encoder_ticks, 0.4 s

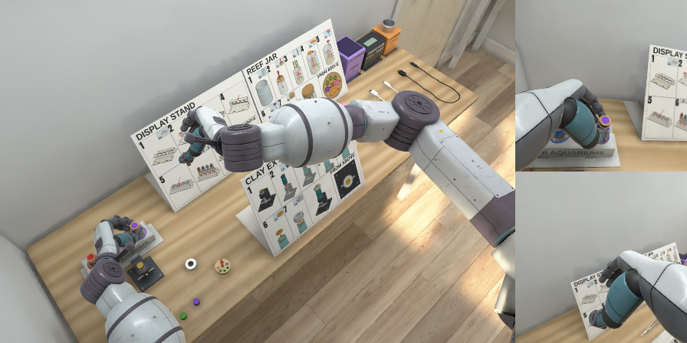R joints 111 34 -74 95 35 -92 122, 915 -130 388, 55 26 -79, 52 -85 8, 68, tips 21 14 153, 30 102 154, 5 102 154. L joints 82 13 -33 44 71 -48 8, 1031 57 87, 2 -67 -74, -99 7 -9, 21, tips 21 -36 153, 30 -78 154, 6 -78 154. Torso joints 477. Base. Camera 422 292 1185, 31 -46 -83, -84 -55 0
3309,2439,1202,3130,2451,998,3434,68,21,14,153,30,102,154,5,102,154,2977,2197,1673,2550,2852,1502,2136,21,21,-36,153,30,-78,154,6,-78,154,477,0,0,2048

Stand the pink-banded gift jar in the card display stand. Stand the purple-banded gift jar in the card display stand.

3309,2439,1203,3131,2451,999,3433,68,21,14,153,30,102,154,5,102,154,2994,2180,1670,2496,2853,1495,2114,7,23,-52,149,29,-67,152,6,-72,151,477,0,0,2048
